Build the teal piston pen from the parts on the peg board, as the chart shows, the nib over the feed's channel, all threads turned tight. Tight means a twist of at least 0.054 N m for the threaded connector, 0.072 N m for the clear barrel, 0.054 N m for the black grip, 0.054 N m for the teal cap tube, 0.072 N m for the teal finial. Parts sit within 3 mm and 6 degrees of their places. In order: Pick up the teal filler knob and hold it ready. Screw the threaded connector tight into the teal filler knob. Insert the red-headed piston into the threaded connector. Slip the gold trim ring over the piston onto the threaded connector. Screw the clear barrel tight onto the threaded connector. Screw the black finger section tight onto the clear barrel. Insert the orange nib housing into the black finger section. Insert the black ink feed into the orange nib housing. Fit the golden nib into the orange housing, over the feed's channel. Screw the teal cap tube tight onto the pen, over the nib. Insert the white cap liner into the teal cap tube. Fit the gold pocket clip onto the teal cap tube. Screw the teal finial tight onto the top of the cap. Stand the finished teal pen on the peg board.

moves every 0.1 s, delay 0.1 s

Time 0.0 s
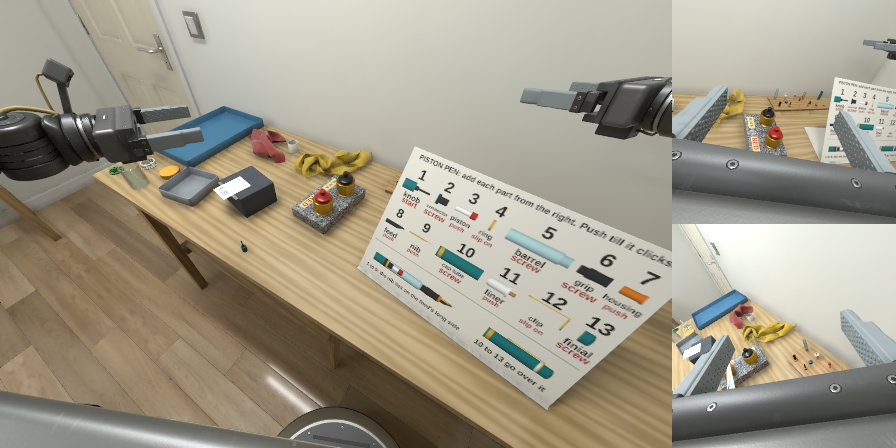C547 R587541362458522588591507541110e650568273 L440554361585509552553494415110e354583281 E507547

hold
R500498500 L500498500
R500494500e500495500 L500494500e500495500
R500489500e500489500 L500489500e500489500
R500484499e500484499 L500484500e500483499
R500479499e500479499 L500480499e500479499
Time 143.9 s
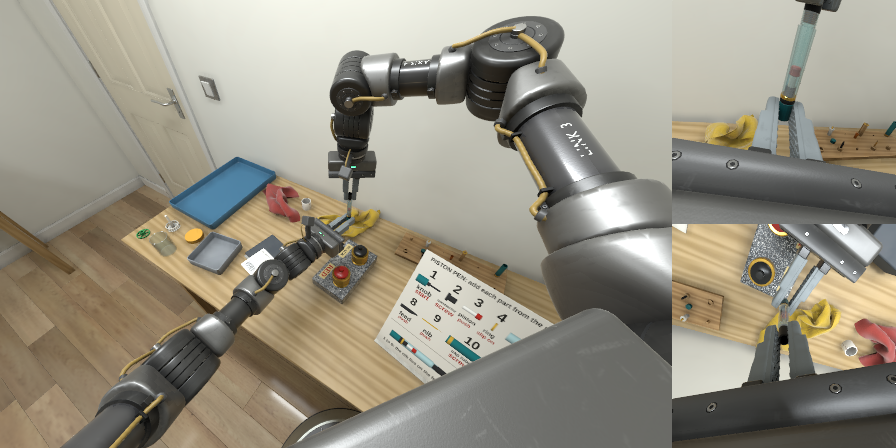C548 R511619382500600501400500499010e562533352 L513640384570500571571500430012e435623279 E480548

R500500500
hold
hold
hold
R501487500e502489497
R506478500500500500503e504480495
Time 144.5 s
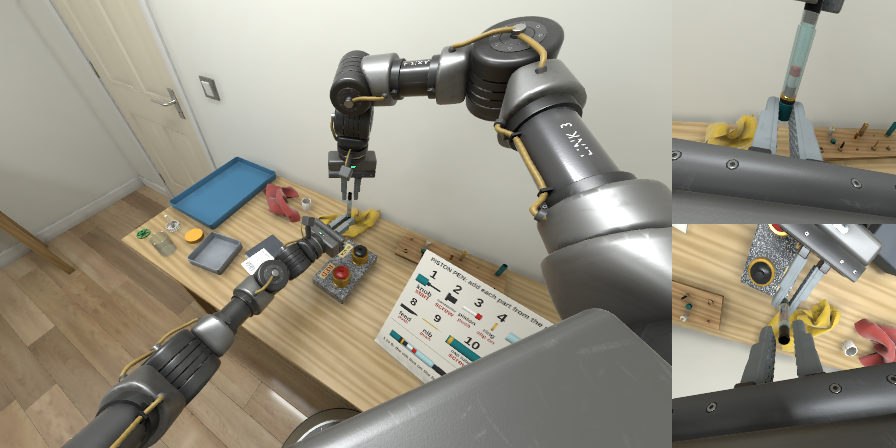C548 R511619382500600501400500499019e562531352 L513640384570500571571500430012e435624279 E480548

R522484500500495500500e520483495
R540498500500490500500e536494496
R551506502500488500500e544500495
R554511503500488500500e544504494
R552513503500488500500e541506493
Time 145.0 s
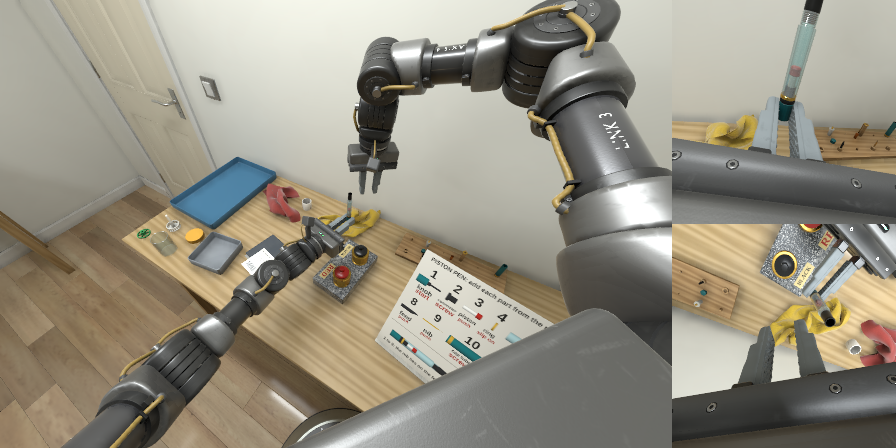C548 R528615383500600501401500485022e579528349 L513640384570500571571500430012e435624279 E480548

R549515501500488500500e539507492
R546520500499489500500
R545525499500490499500
R543530499500490499500
R542532498500489500500
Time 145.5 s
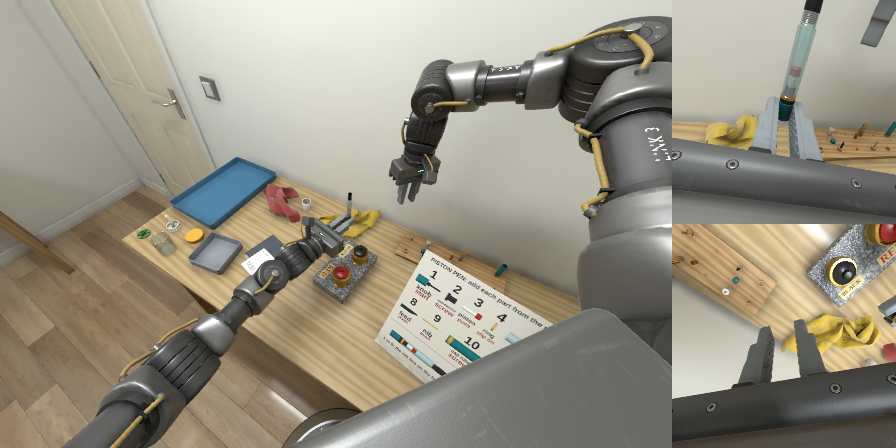C548 R552624383500600501406500467022e595533346 L513640384570500571571500430012e435624279 E480548

R540533496500488500500e529522490
R540534495500487500500e529526489
R539534495500488500500e526528489
R539534494500488500500e524524488
R540534494500488500500e520522488
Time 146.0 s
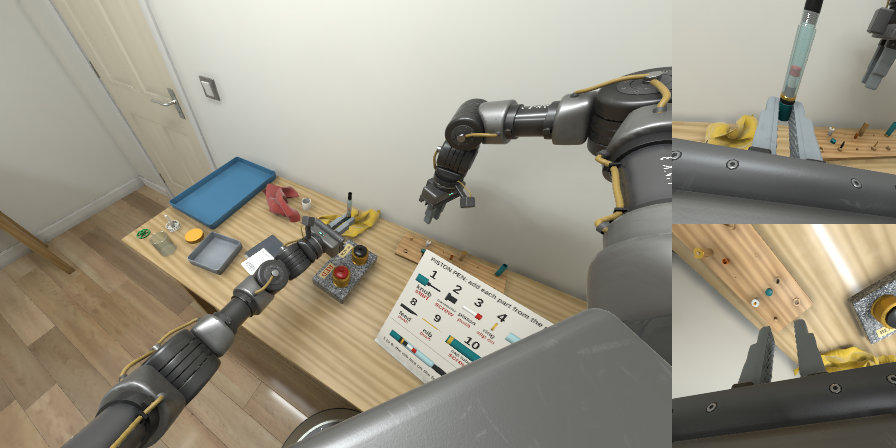C548 R573642381500600500415500447022e610545340 L513640384570500571571500430012e435624279 E480548

R539534495500488500500e519523488
R538535495500488500500
R536535495500489499500
R529537496501489499500
R520539497501489500500e501523498
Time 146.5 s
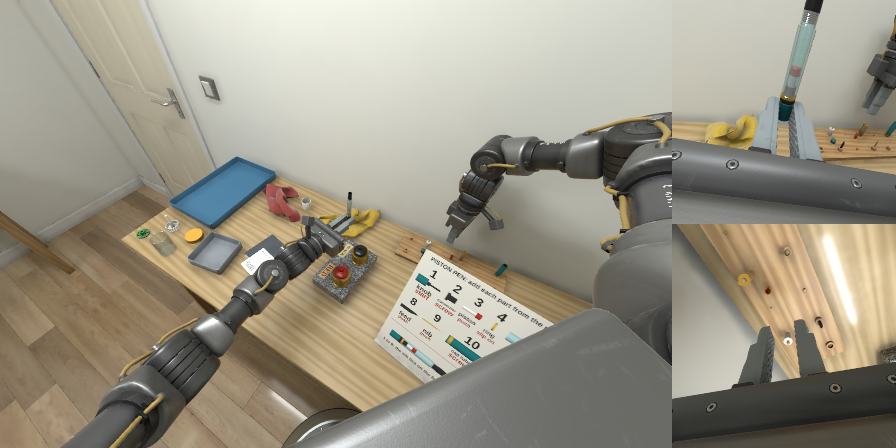C548 R596663378500600499431500428022e619558334 L513640384570500571571500430012e435624279 E480548

R510534499500491500500e497524499
R504526500500494500500e494518502
R500515500e495507502
R499504499501499500500e500502500
Re501500500
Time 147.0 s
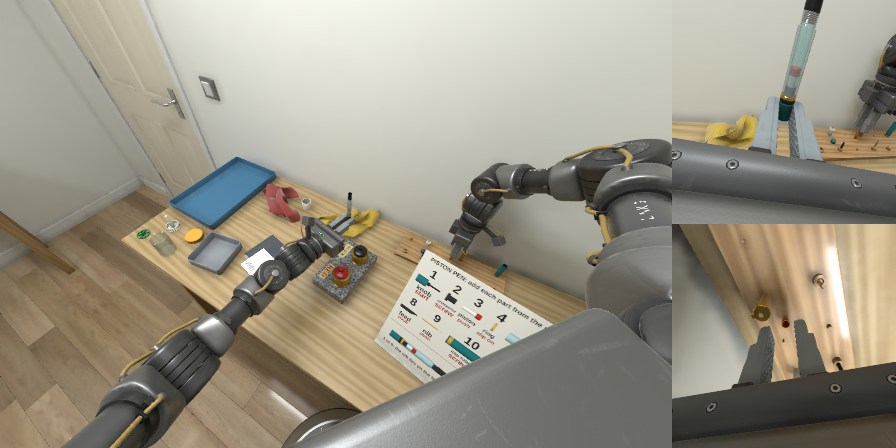C548 R600677377500600500440500420022e617566335 L513640383570500571571500430012e435624279 E480548

hold
R500500500
R500501500
R499506500
R499511500
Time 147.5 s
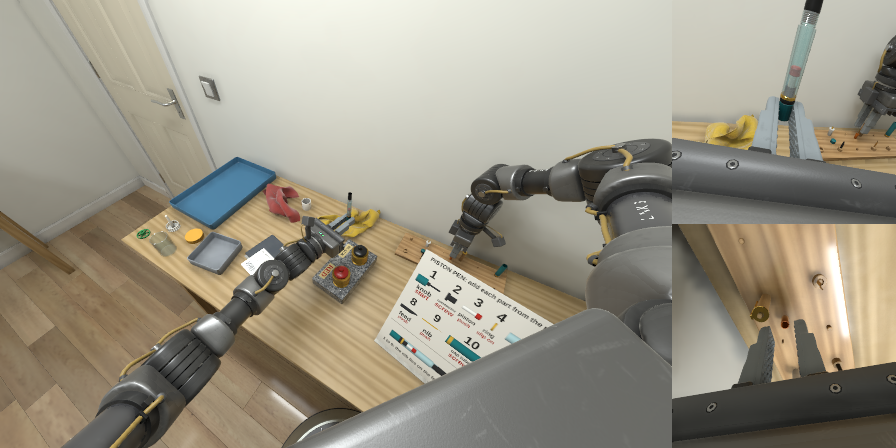C548 R600677378500600500440500420022e617567335 L513640384570500571571500430012e435624279 E480548

R499511500
R499508500
R500504500
hold
hold
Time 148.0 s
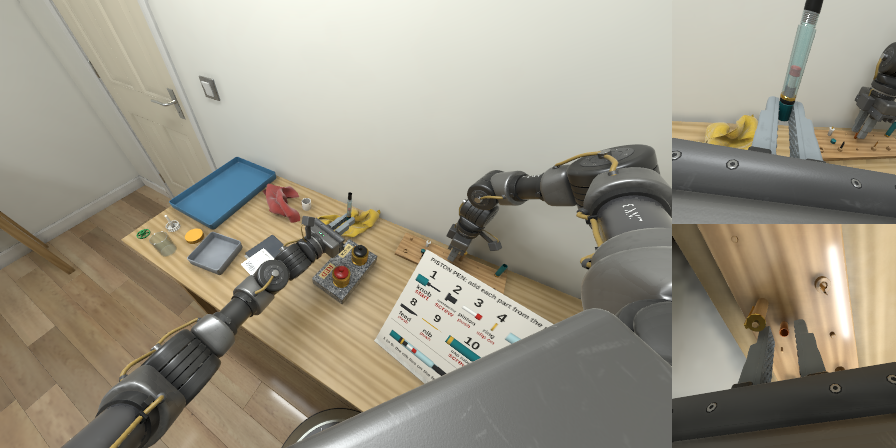C548 R600682378500600500440500420022e615569336 L513640384570500571571500430012e435624279 E480548

R500500500500500500478
R500500500
hold
hold
hold
hold
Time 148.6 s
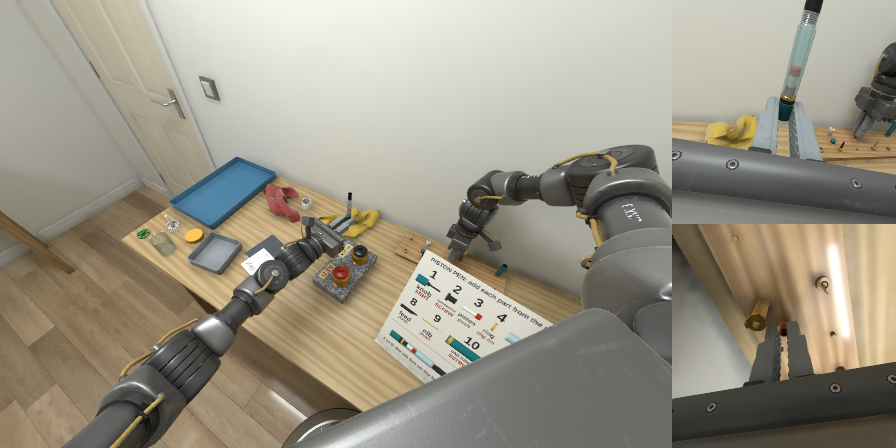C548 R600682378500600500440500420009e615569336 L513640384570500571571500430012e435624279 E480548

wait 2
R500486500
R499471500
R497456500
R493450500499498500500
R481450502499493500500
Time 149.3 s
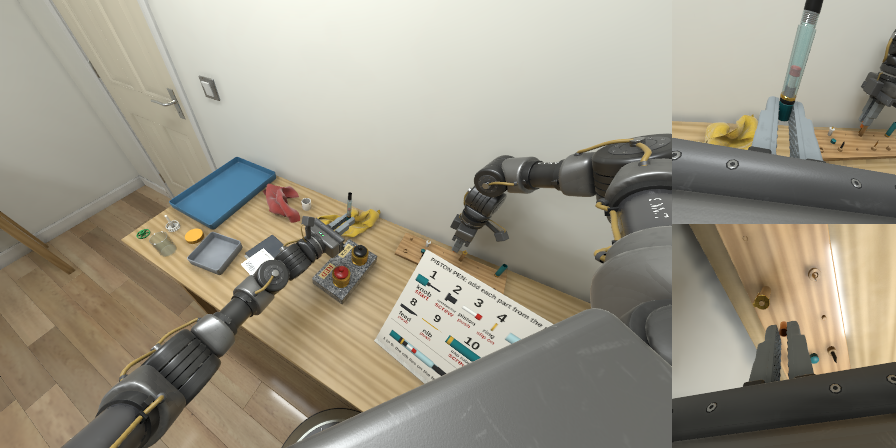C548 R599668378500600501440500420009e619563333 L513640384570500571571500430012e435624279 E480548

R468455504499488500500e493476507
R461460505500485499500e484476511
R458461506500484499500
R459461505499485500500
R460461504499485500500
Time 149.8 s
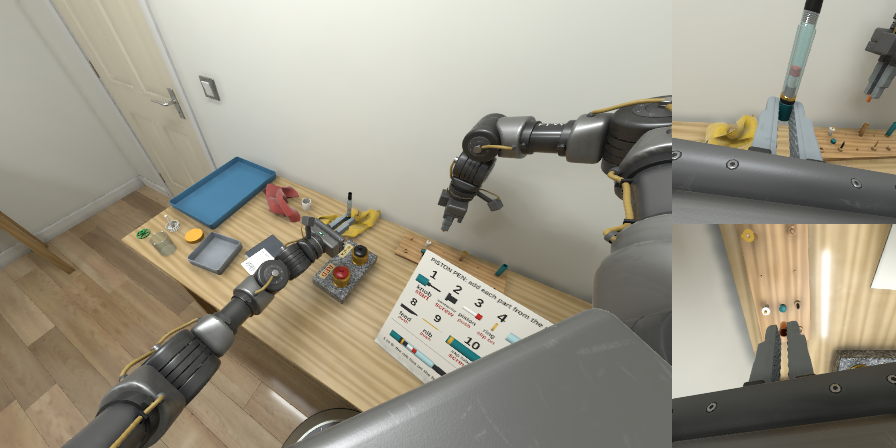C548 R579643380500600500463500407009e614548338 L513640384570500571571500430012e435624279 E480548

R459462504500485500500
R459462505500484500500
R459463505499484500500e471472511
R458463504500484500500e467467510
R458465502500485500500e468471508
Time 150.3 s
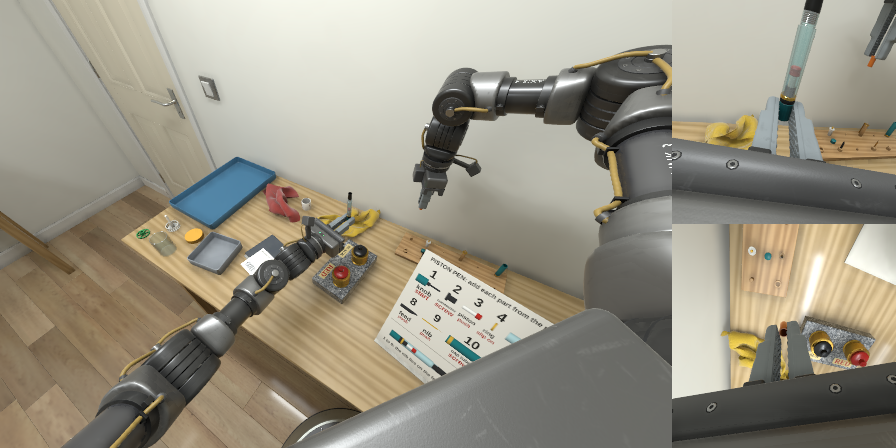C548 R558623383501600500492500400009e600534344 L513640384570500571571500430012e435624279 E480548

R455466500500487501500e467475507
R453473499500487501500e461474506
R450478499500486500500e457477506
R447482499500485500500e455484506
R446485498500485500500e454489505
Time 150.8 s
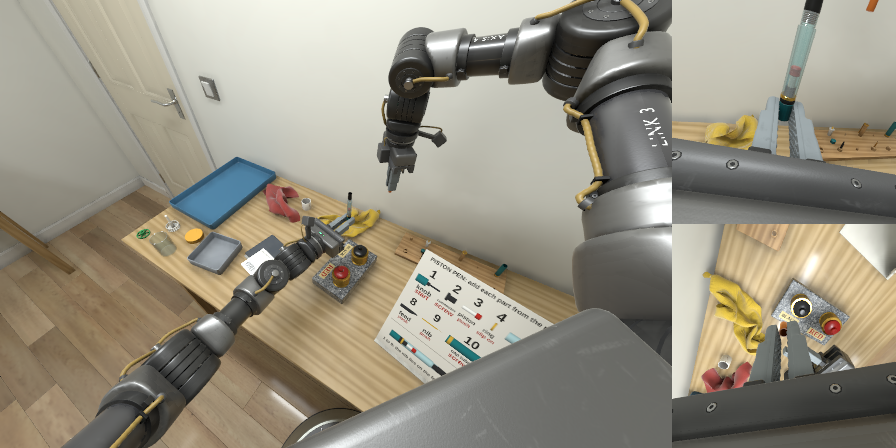C548 R531609383500600500518500402009e578522347 L513640384570500571571500430012e435624279 E480548

R448489498500485500500e454492503
R452492498500486500500e457494501
R468503498500489501500
R483512499500491501500
R495512500
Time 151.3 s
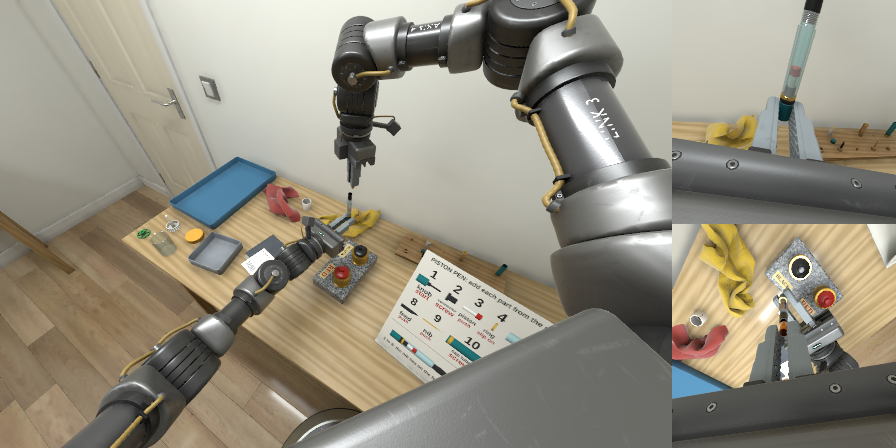C548 R511608382500600500540500408009e561521349 L513640384570500571571500430012e436624279 E480548

hold
hold
hold
hold
hold
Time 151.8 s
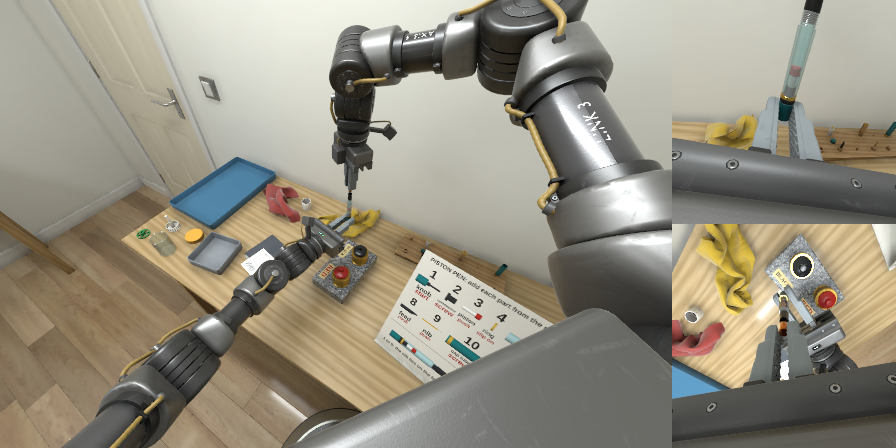C548 R511609382500600500541500409009e560522349 L513640384570500571571500430012e435624279 E480548

R501502500501497499500
R501503500501494499500
R500504499501492500500
R500503499500493500500
R500503499500493500500
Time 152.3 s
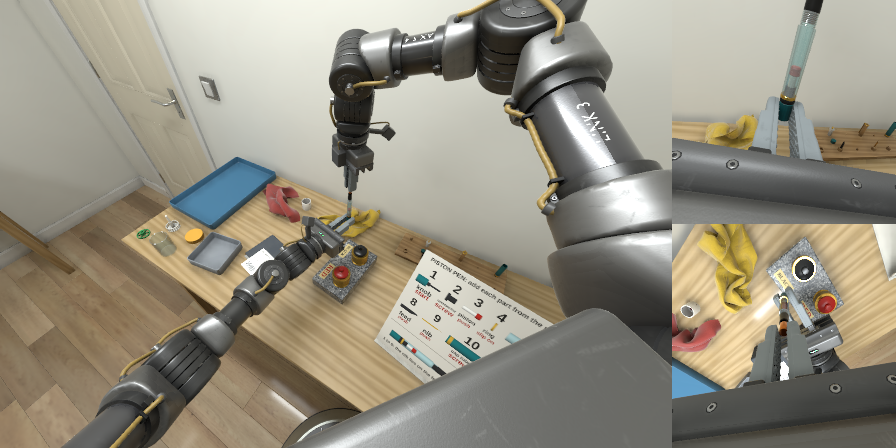C548 R511611382500600501549501413009e560522349 L513640384570500571571500430012e435624279 E480548

R500503500500493500500
R500503500500493500500
R500501500500494500500
R500500500500496500500
hold
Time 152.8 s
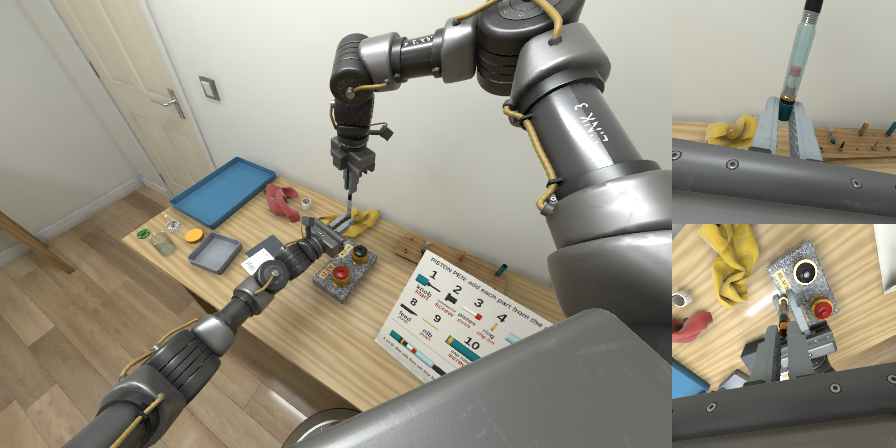C548 R511612382500600501559501419009e560522349 L513640384570500571571500430012e435624279 E480548

hold
R500503500
R500506500
R500506500
R500504500
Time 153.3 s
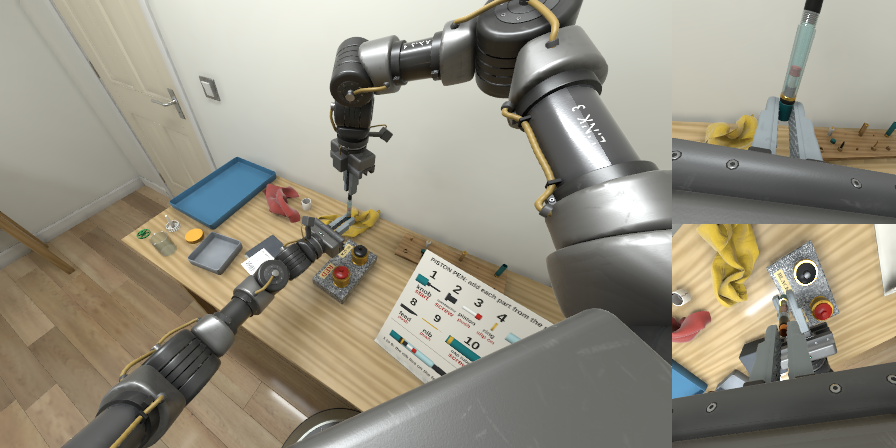C548 R511614382500600501559500419009e560524349 L513640384570500571571500430012e435624279 E480548

R500504499
R500506499
R500507500
R500508500
hold
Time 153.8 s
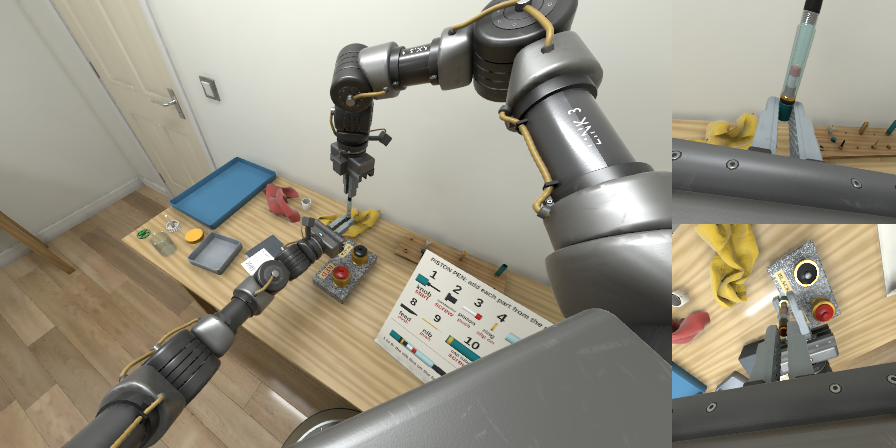C548 R511616382500600501559501419009e560525350 L512641383570502571571500430012e435624279 E480548

hold
hold
R501500499
R501497499
R500496499
R500496499
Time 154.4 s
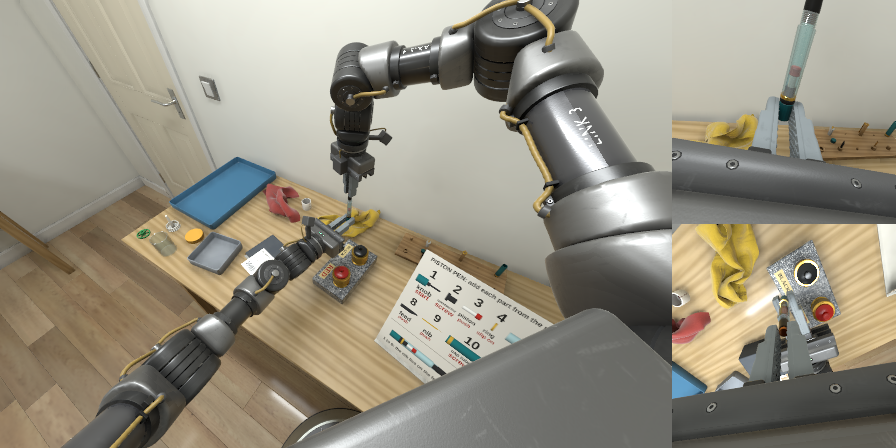C548 R511615382500600501559501419009e560524350 L513640384570500571571500430012e435624279 E480548

R500497500
R500498500
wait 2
R500499500500500500510
R500499500500500500509
hold
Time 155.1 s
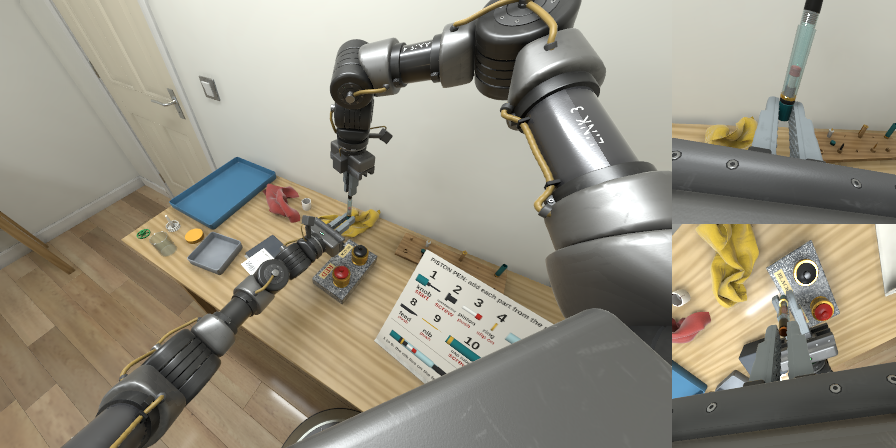C548 R511614382500600501559501419011e560524350 L513640384570500571571501430012e435623279 E480548

hold
hold
hold
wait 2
R508494500500499500500
R518490500500498500500
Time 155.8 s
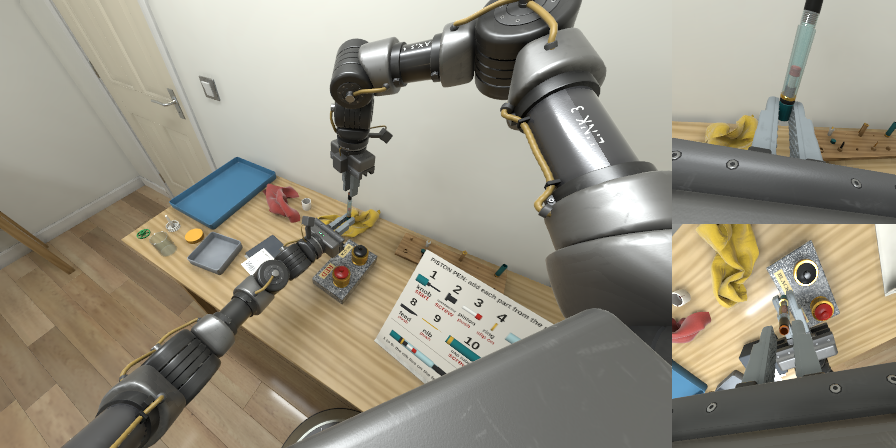C548 R511614382500600501559500420018e561523349 L513640384570500571571500430012e435624279 E480548

R533496501500496500500e528492496
R545505501500495500500
R550511502500494500500
R551514502500493500500
R548520502500493500500e540517497
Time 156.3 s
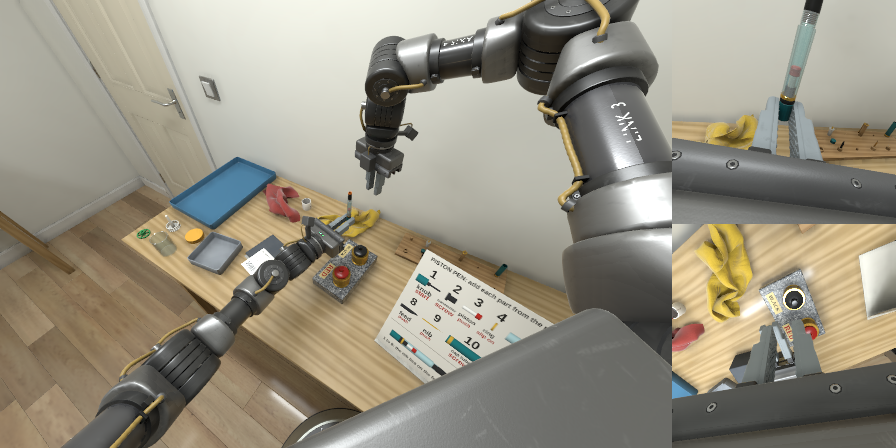C548 R532615383500600501566501425018e580523347 L513640384570500571571500430012e435624279 E480548

R544525501500494500500e536521497
R539532500499495500500e531527498
R534537500499495500500e527530498
R530540499500494500500e522529498
R528542496500494500500e520529497
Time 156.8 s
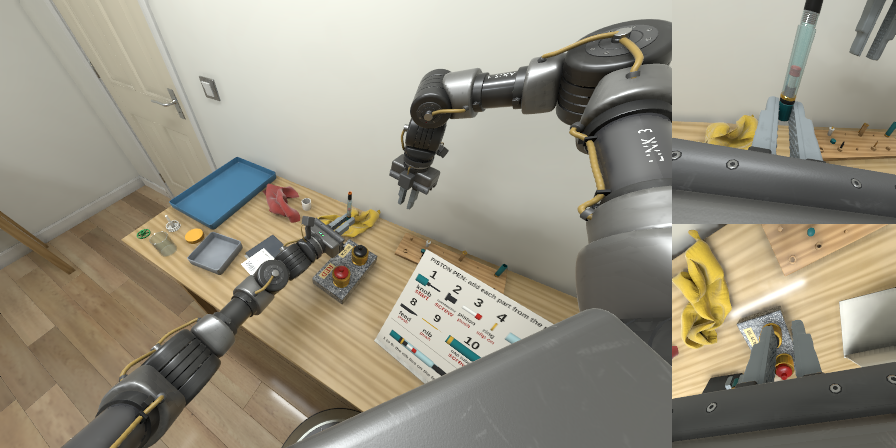C548 R552629383500600500573500432018e594534346 L513640384570500571571500430012e435624279 E480548

R528543494500494499500e520532496
R528543494501494500500e517530495
R528543494500494500500e516525495
R527543493500494500500e515530493
R522542494500494500500
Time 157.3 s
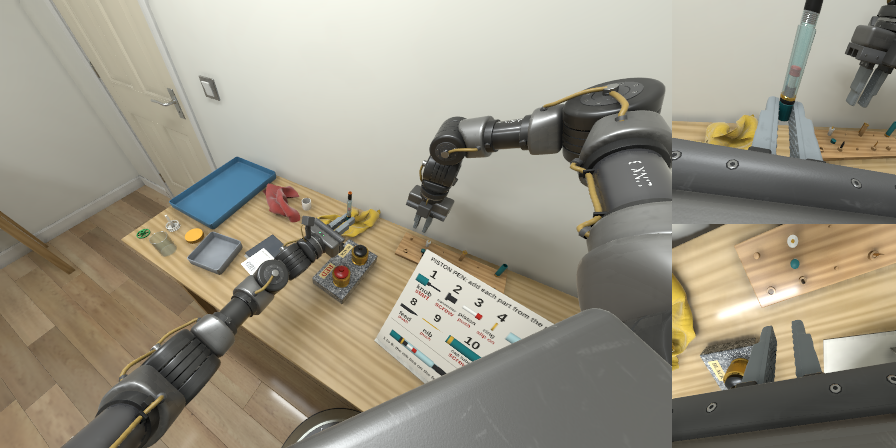C548 R568655380500600500581500442018e605553343 L513640384570500571571500430012e435624279 E480548

R518543495500495500500
R510535498501496500500
R504527499501497500500
R501514499500498500500
R500504499500499500500
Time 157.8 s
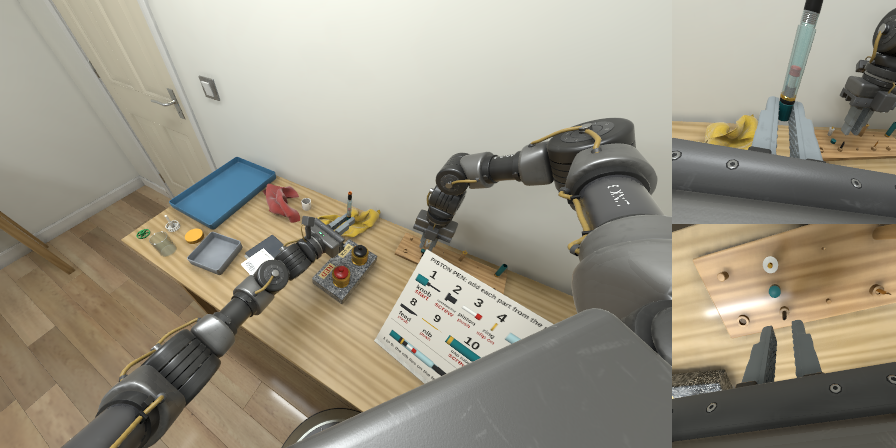C548 R575673378500600500586500448018e605563343 L513640384570500571571500430012e435624279 E480548

hold
hold
R500510499
R500519499
R500521499
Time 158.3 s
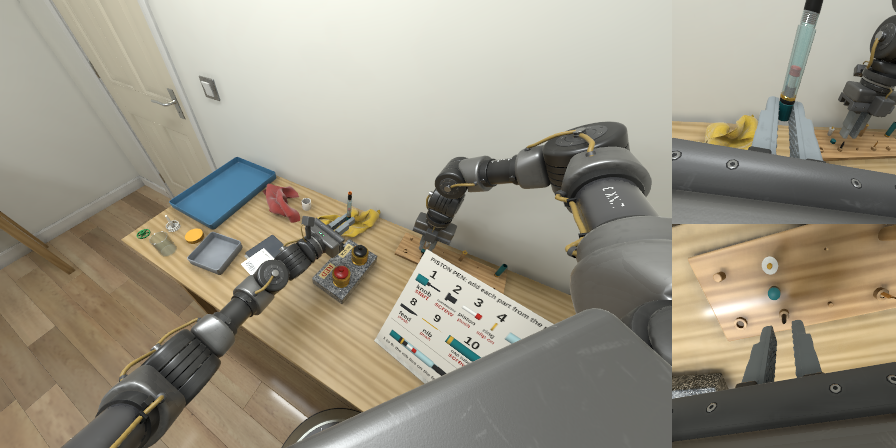C548 R575675379500600500586500449018e605564343 L513640384570500571571501430012e435624279 E480548

R500515500
R500507499
R500502499
hold
R500499500500500500482
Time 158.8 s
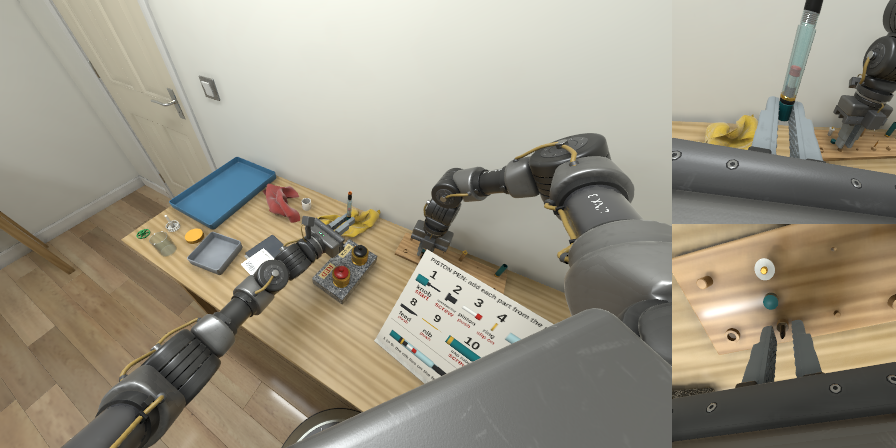C548 R575682378500600500586500449018e603569343 L513640384570500571571500430012e435624279 E480548

hold
hold
hold
hold
hold
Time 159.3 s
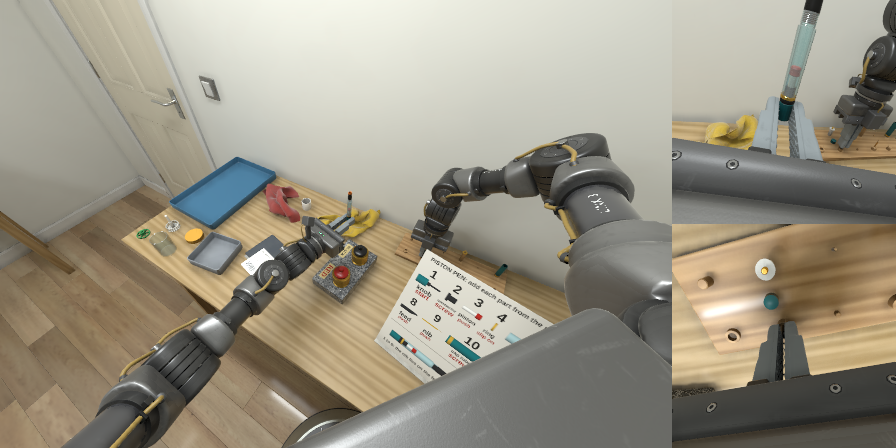C548 R575681378500600500586500449004e603569343 L513640384570500571571500430012e435624279 E480548

hold
hold
R500487500
R499473500
R498460500
R497453500500499500500e510470498
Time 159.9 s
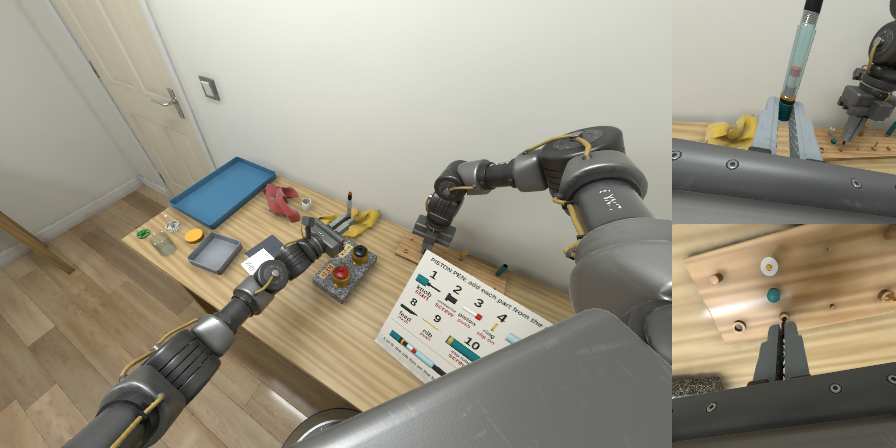C548 R575674378500600500586500449004e605565343 L513640384570500571571500430012e435624279 E480548

R491452502500493500500
R485457503499487500500
R481460505499483500500
R478462505499482500500
R478463505500482500500
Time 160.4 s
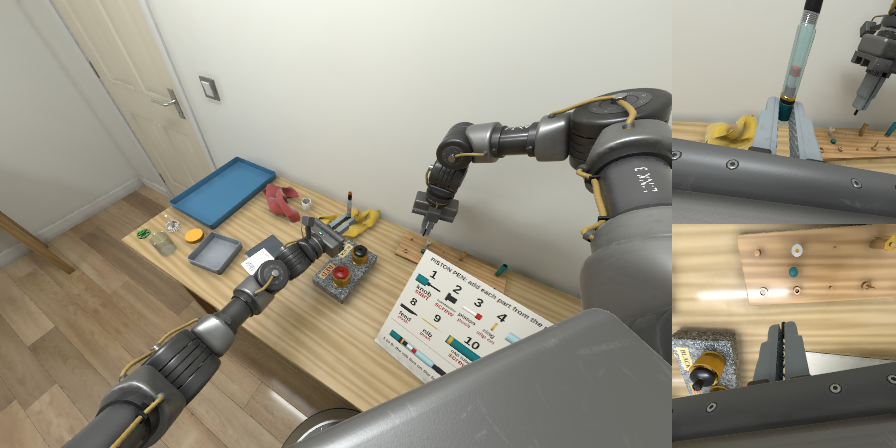C548 R567648380500600500595500470004e605548343 L513640384570500571571500430012e435624279 E480548

R477463505500481500500
R479465504500481499500
R479465504500481499500e483474504
R479466503500483500500
R476464502500484500500
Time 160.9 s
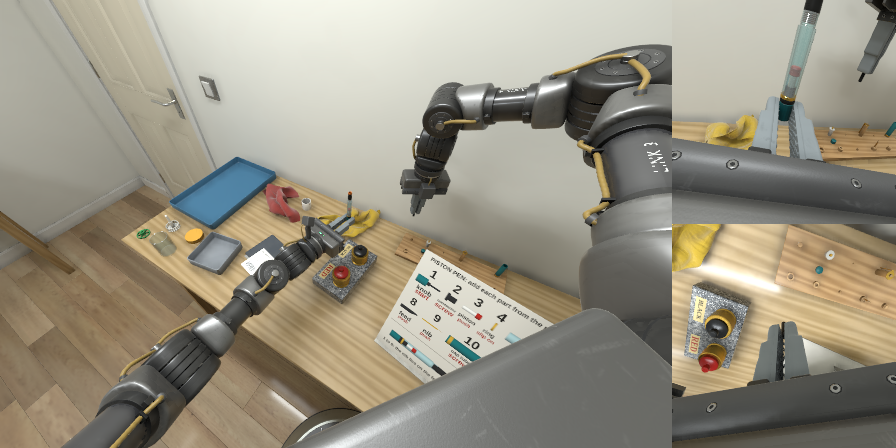C548 R556629383500600500600500504004e598536345 L513640384570500571571500430012e435624279 E480548

R474463501499483500500
R472464500499482500500
R468468499500482500500
R466474498500483500500
R464480498500483500500
